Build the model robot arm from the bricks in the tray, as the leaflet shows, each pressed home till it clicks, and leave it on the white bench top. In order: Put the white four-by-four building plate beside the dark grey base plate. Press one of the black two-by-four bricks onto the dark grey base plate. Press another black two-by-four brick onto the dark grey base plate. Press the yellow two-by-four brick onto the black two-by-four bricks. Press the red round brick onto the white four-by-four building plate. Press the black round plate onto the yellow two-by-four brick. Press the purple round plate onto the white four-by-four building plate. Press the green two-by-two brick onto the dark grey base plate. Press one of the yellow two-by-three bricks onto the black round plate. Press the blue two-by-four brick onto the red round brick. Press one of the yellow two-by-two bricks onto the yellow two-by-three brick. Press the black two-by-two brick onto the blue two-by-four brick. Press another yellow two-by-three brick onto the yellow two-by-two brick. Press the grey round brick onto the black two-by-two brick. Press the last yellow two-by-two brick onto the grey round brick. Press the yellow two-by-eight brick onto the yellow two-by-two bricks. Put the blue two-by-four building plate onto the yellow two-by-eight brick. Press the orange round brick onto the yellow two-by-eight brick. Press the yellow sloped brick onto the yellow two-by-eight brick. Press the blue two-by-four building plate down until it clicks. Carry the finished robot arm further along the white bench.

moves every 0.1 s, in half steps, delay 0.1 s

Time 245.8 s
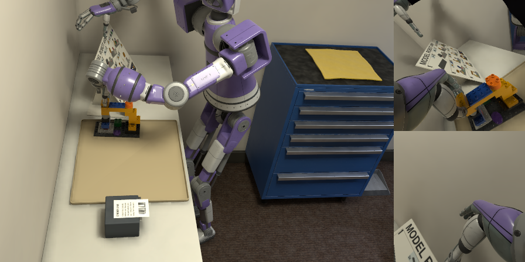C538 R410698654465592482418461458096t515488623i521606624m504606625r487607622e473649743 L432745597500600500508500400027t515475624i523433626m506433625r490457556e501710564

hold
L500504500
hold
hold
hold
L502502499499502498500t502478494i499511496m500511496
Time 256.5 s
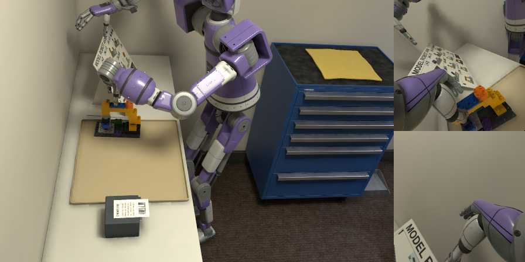C538 R411698654465592482418461458096t515488623i521606624m504606625r487607622e473649743 L444742597500600500507500400039t515481624i524426625m506426625r490460566e509716557

hold
L500502500
hold
hold
Lt500495500i500505500m500505500
L500502500
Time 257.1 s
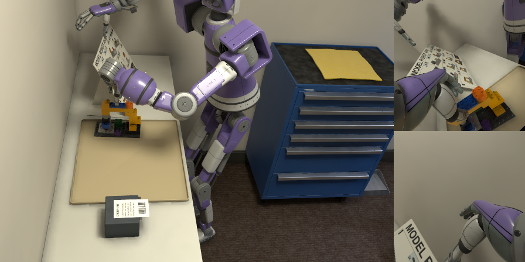C538 R410698654465592482418461458096t515488623i521606624m504606625r487607622e473649743 L444742598500600500507500400039t515481624i524427625m506427625r490460566e510716557

Lt500495500i500505500
L500502500t500496500i500505500m500505500
L500502500t500496500i500505500
L500504500t500496500i500505500m500505500
Lt500495500i500505500m500505500
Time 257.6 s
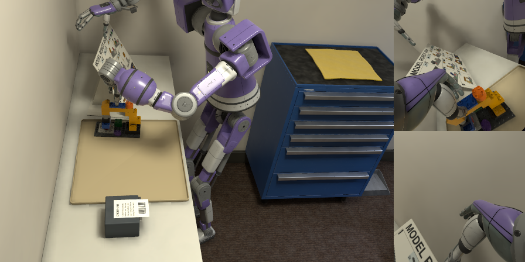C538 R410698654465592482418461458096t515488623i521606624m504606625r487607622e473649743 L444743598500600500507500400024t515473624i524435625m506434625r490460566e510716557

Lt500495500i500505500m500505500
L500502500t500496500i500505500m500505500
Lt500495500i500505500m500505500
L500502500t500495500i500505500m500505500
L499504498t500495500i500505500m500505500
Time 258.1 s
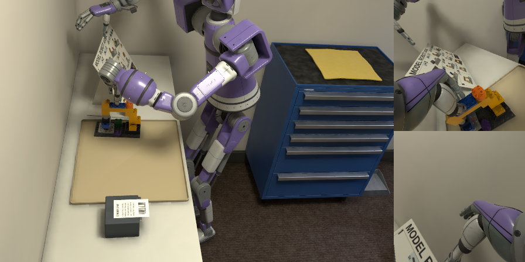C538 R410698654465592482418461458096t515488623i521606624m504606625r487607622e473649743 L444743598500600500507500400009t515467625i524442626m506442625r490460566e510716557

L500510500t500495500i500506500m500505500
L500516500t500495500i500505500m500505500
L500520500t500495500m500504500
L501524497t500497500m500501500
L499530496t501489496i498505498m500505497r500500499
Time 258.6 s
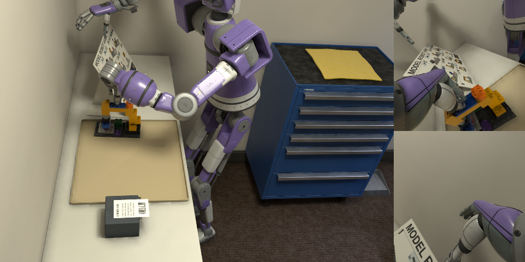C538 R411697654465592482418461458096t515488623i521606624m504606625r487607622e473649743 L444745598499600501507501400000t515460625i524449626m506449625r490460566e510717557

L499536496t502476489i497511495m499511494r500500497
Lt504465481i495517491m498516490
L499536491r500500497
Lt505469483i496513493m499514492r500500497
hold
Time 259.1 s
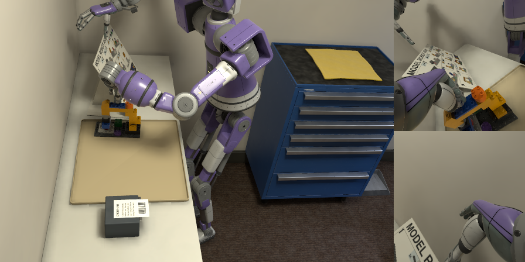C538 R411698655465592482418461458096t515488623i521606624m504606625r487607622e473649743 L444745599499600502506502400000t514456623i523453624m506452624r490460563e510717558

L498532489496498498500m498513492r500500497
L496522491i497514493r500499497
L496510491
L497502492t505476488i498510495m499510494r500499497
L501494494t503486493i498506497m498505497
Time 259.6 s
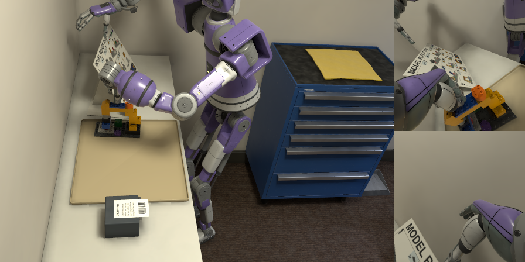C538 R410698654466592482418461458096t515488623i521606624m504606625r487607622e473649743 L444745598500600501507501400000t515455623i524452625m506452624r490459559e510717557

L502490496t501495497i500502499m499501499r500499497
L500490500t501502499i502500500m501498501
Lt501502500r500499500
Lr500500502
Lr500500503
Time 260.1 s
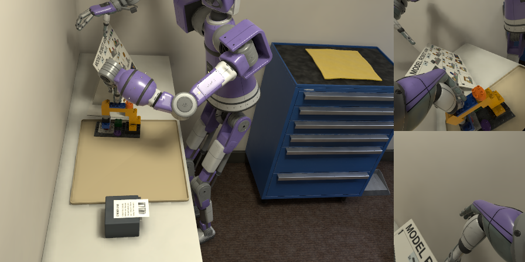C538 R410698654465592482418461458096t515488623i521606624m504606625r487607622e473649743 L444743598500600500507500400000t515457622i525450625m505450625r490458556e510716557

Lr500501503
hold
Lr500501502
L500502500
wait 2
L507502500t500501500i500498501m500497501r500500501
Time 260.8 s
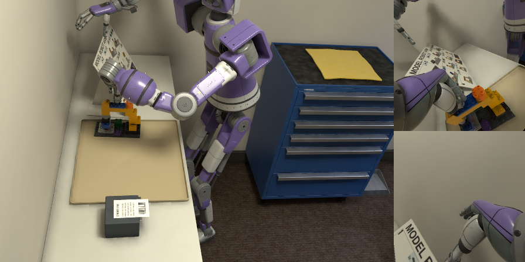C538 R410698654465592482418461458096t515488623i521606624m504606625r487607622e473649743 L444744598500600500507500400000t515458623i525450625m505450625r490459560e510716557

L514504500t499512501i501488502m500486502r500500503
L514504500t499524502i501478502m501473503r500501505
L510504500t500526501i500476500m501474500r500501505
L506504501t500518500i499483499
L503504501i498491498m500494498
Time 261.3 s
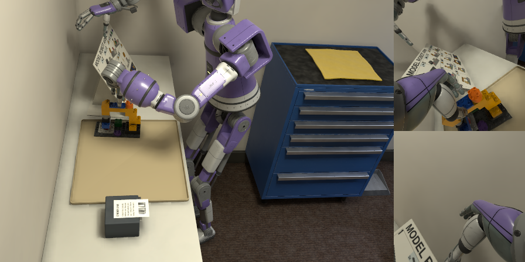C538 R410698654465592482418461458096t515488623i521606624m504606625r487607622e473649743 L447744598500600500507500400040t515481624i525427627m506424627r490460565e512718556

Li499496499
Lt500500501
L500502500
L498510501
L498520501500502500500
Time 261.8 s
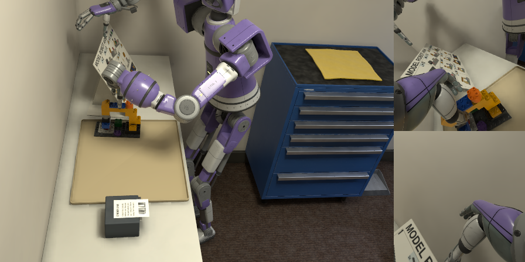C538 R410698654465592482418461458096t515488623i521606624m504606625r487607622e473649743 L447745598500600500507500400049t515485625i524421625m506421625r490460566e512718556

L499526498
L499528498
L500522500
L501514502
L500508500
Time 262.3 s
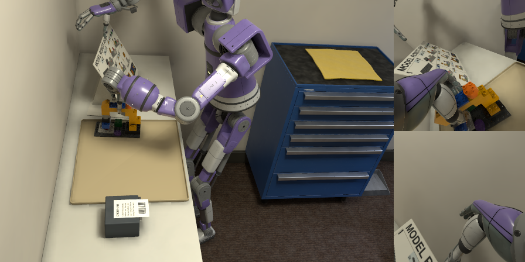C538 R410698654465592482418461458096t515488623i521606624m504606625r487607622e473649743 L447751598500600500506500400048t515485625i524421625m506421625r490460566e513720557

L500504500
hold
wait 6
Lt500494499i500505500m500505500
hold
Lt500495500i500505500
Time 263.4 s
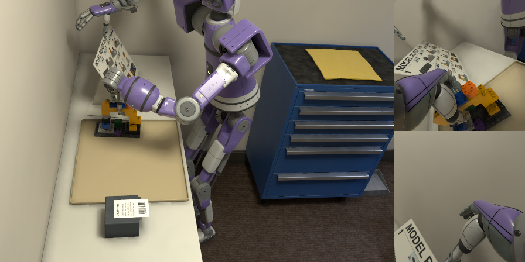C538 R410698654465592482418461458096t515488623i521606624m504606625r487607622e473649743 L447752598500600500506500400043t515482624i524423625m506424625r490460566e513721557

Lt500496500i500505500m501505500
Li500505500m501505500
Lt500496500i500505500m500505500
Lt500496500i500505500m500505500
Lt500496500i500505500m500505500
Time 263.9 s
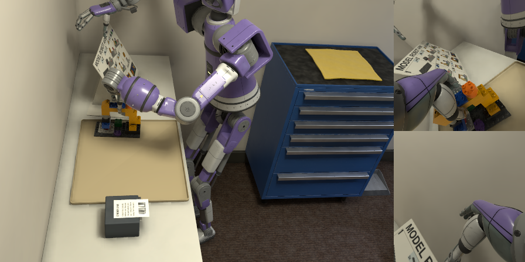C538 R410698654465592482418461458096t515488623i521606624m504606625r487607622e473649743 L447752598500600500506500400030t515476624i524431626m506431625r490460566e513721557

Lt500499500i499501500m500501500
L499500498t501486496i499506498m499505497r500500498
Lt503473491i498512496m499511495r500500497
Lt504465486i498517494m499516493
Lt504467487r500500497
Li498518494m500517493r500500497
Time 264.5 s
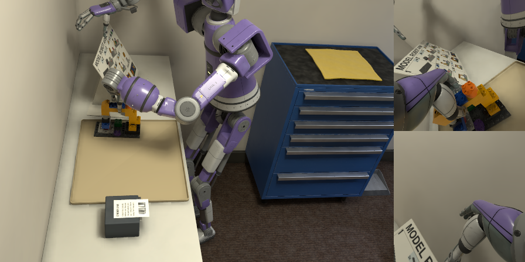C538 R410698654465592482418461458096t515488623i521606624m504606625r487607622e473649743 L447752598500600500506500400026t515473624i524432625m506432625r490460563e513721557

hold
Lr500500497
hold
Lr500499497
L500496500
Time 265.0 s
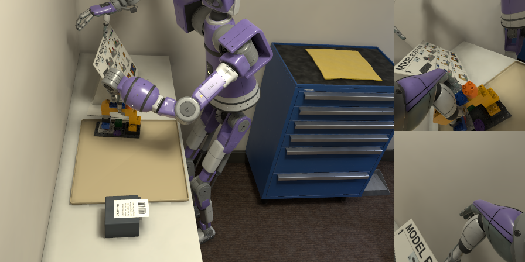C538 R410698654465592482418461458096t515488623i521606624m504606625r487607622e473649743 L447752598500600500506500400025t515473624i525433625m507432625r490460559e513721557

L500492500
L500484500t504467487r500499498
L501476502
L504476492500496500500
L512484475500490500500r500499499
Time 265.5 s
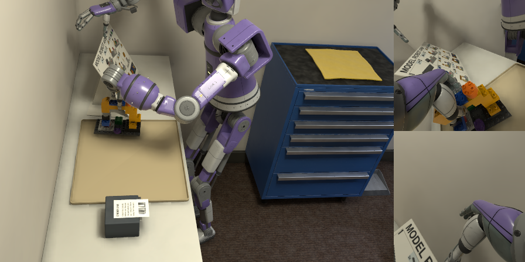C538 R410698654465592482418461458096t515488623i521606624m504606625r487607622e473649743 L447748598500600500507500400025t515473624i525433625m507432625r490458556e513720556

L521488459500486500500
L528486445500480500500
L532482433500476500500
L537480419500470500500
L543478410502468499500
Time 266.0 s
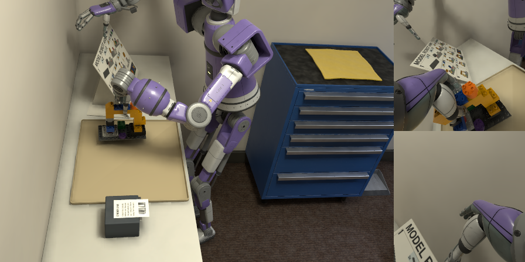C538 R410698654465592482418461458096t515488623i521606624m504606625r487607622e473649743 L454744583500600500525500403025t515473624i525433625m507432625r490457555e522720548

L546478408502466499500
L545478409499466498500e575482454
L545478409499466498500
L544476408500466500500
L544476408500466500500
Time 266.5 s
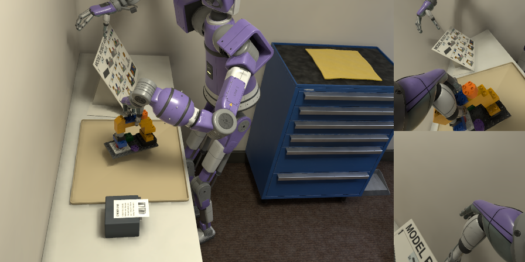C538 R410698654465592482418461458096t515488623i521606624m504606625r487607622e473649743 L467738558500600500555500417025t515473624i525433625m507432625r490457555e543717535

L545478409500468500500
L545478409500468500500
L545476409499466498500
L545476406499466498500
L544478408500466500500
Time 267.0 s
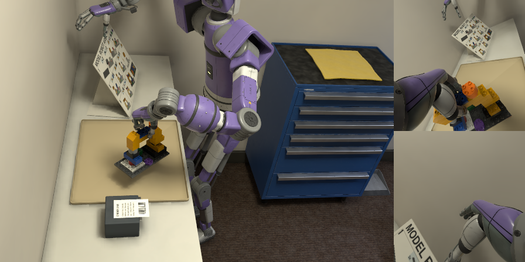C538 R410698654465592482418461458096t515488623i521606624m504606625r487607622e473649743 L479732532500600500579500438025t515473624i525433625m507433625r490457555e561710529

L543480410500466500500
L545482406500466500500
L547490405499466498500
L544496408499466498500
L544498408498466501500
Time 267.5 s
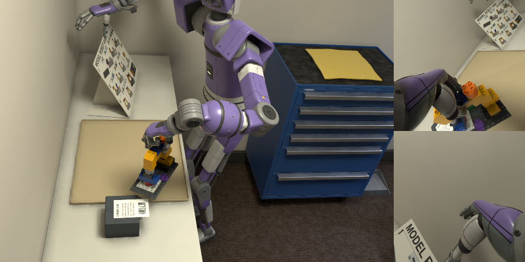C538 R410698654465592482418461458096t515488623i521606624m504606625r487607622e473649743 L492728507500600501594500467025t515473624i525433625m507433625r490457555e575702527

L546504408498466501500
L545514409499466498500
L540534417499468498500
L534558426497472499500
L529568439497478499500t505467487m498517494
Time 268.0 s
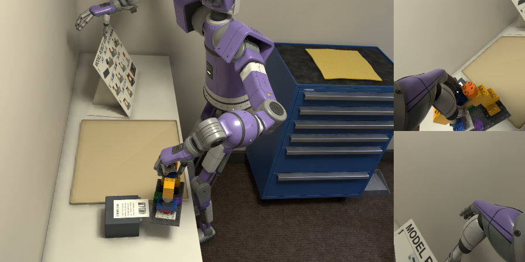C538 R410698654465592482418461458096t515488623i521606624m504606625r487607622e473649743 L504733483500600501600500498025t515473624i525433625m507433625r490457555e581698527

L523562453500482500500
L515548465500488500500
L510540476499492498500
L507532486497494499500
L504522492
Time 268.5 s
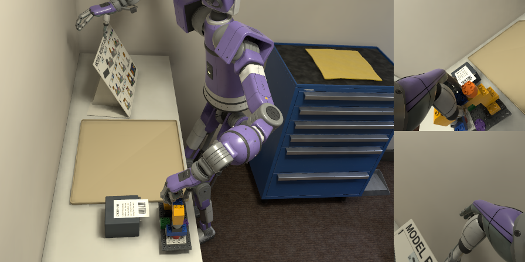C538 R410698654465592482418461458096t515488623i521606624m504606625r487607622e473649743 L509748472500600501599500511025t516473624i525433625m506433625r490457555e579703528

L502512496500498500500
L502504499500498500500
L500502500
hold
hold
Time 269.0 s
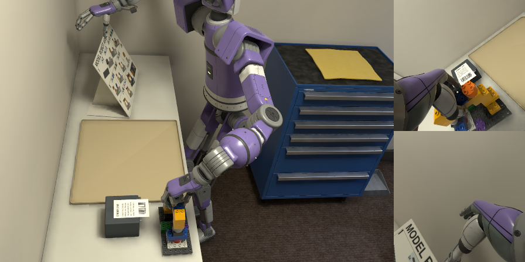C538 R410698654465592482418461458096t515488623i521606624m504606625r487607622e473649743 L509751471500600500599500513025t516473624i525433625m506433625r490457555e579705529

hold
hold
hold
hold
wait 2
L500502500
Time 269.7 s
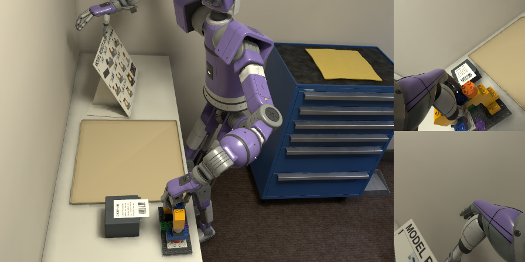C538 R410698654465592482418461458096t515488623i521606624m504606625r487607622e473649743 L509751471500600500599500512025t516473624i525433625m506433625r490457555e579705529

L500508500t503466486m499516493
L500510500e499498498
L500508500
L500504500
L501504502
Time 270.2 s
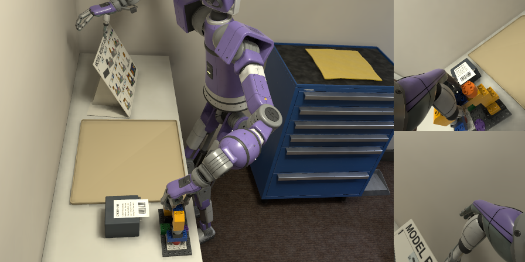C538 R410698654465592482418461458096t515488623i521606624m504606625r487607622e473649743 L509753471500600500599500513025t516473624i524433625m506433625r490457555e579705529

L500502500
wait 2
L500502500t501482495i498509498m500508497
Lt500501500i500501500m500501500
Li500499500m500499500
Lt500501500i500499500m500499500
Lt500501500i500498500m500498500
Lt500502500i500497500m500497500
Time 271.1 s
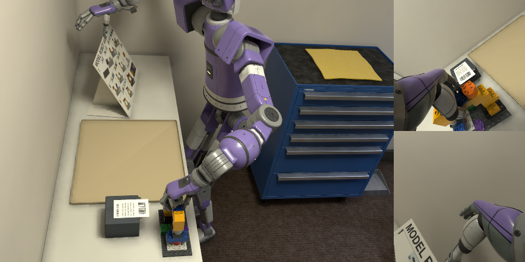C538 R410698654465592482418461458096t515488623i521606624m504606625r487607622e473649743 L509753471500600500599500512030t515476624i524431625m506431625r490457555e579705529

Lt500509500i500491500m500491500r500501504
Lt500513500i500487500m500487500r500501505
Lt500515500i500484500m500484500r500500507
Li499490500m500490500r500501506
Lr500501505
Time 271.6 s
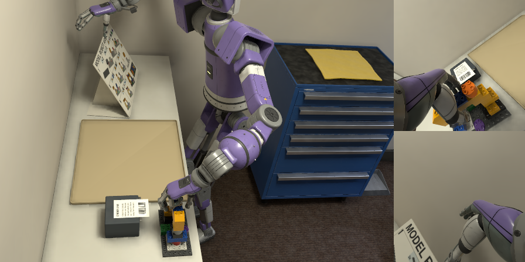C538 R410698654465592482418461458096t515488623i521606624m504606625r487607622e473649743 L509753471500600500599500512059t515490624i524415626m506416626r490458561e579705529

Lr500502503
Lr500501502
hold
L500498500
hold
L500496500
L500494500
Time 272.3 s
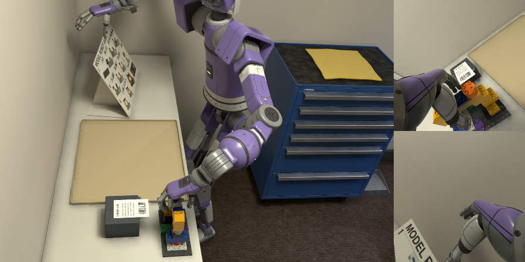C538 R410698654465592482418461458096t515488623i521606624m504606625r487607622e473649743 L509753471500600500599500512065t515493624i523413626m506413625r490460566e579705529

L500488500
L500480500
L500472500
L498466501
L490456500
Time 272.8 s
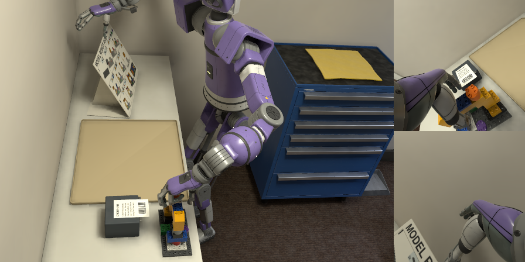C538 R410698654465592482418461458096t515488623i521606624m504606625r487607622e473649743 L509748471500600500599500513065t515493624i523413626m506413625r490460566e579703528

L473446496
L465450495
L466460496
L472474497
L479482497
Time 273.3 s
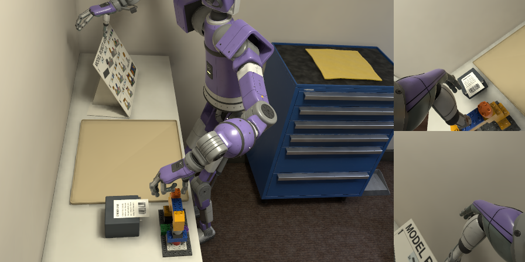C538 R410698654465592482418461458096t515488623i521606624m504606625r487607622e473649743 L502735470500600500599500513065t515493624i523413626m506413625r490460566e573700526

L487490499
L493494500
L497498499
hold
hold
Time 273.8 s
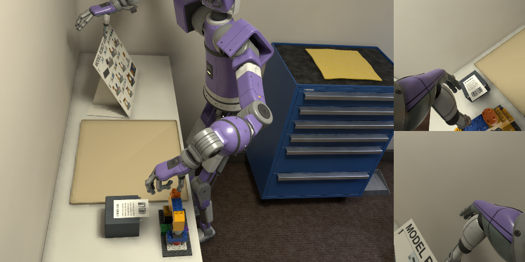C538 R410698654465592482418461458096t515488623i521606624m504606625r487607622e473649743 L499733470500600500599500512065t515493624i523413626m506413625r490460566e569700526

hold
hold
hold
hold
hold
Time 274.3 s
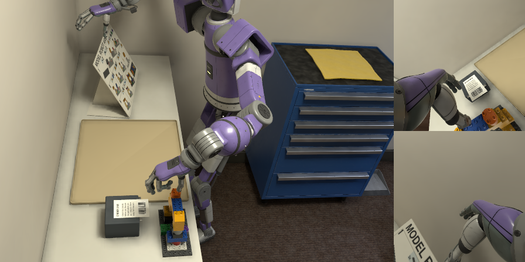C538 R410698654465592482418461458096t515488623i521606624m504606625r487607622e473649743 L500733470500600500599500512065t515493624i523413626m506413625r490460566e569700526

hold
hold
hold
hold
hold
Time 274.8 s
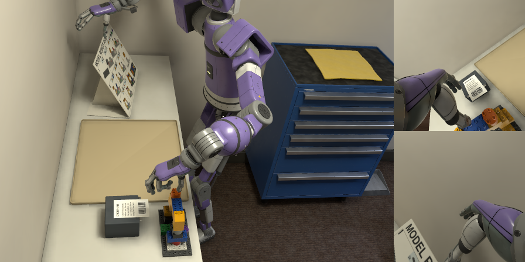C538 R410698654465592482418461458096t515488623i521606624m504606625r487607622e473649743 L500733470500600500599500512065t515493624i523413626m506413625r490460566e569700526

done
